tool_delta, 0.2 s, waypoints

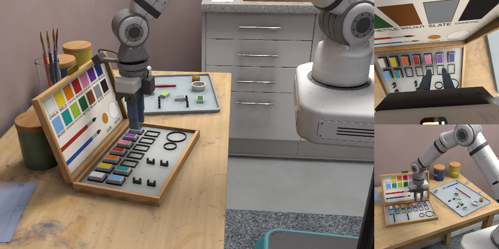R -124 490 966, 0 100 0, 28 0 96, 26. Base. Camera 562, 0 46 89, 100 1 0

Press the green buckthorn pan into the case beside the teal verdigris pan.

R507561500500500480500 B500500500
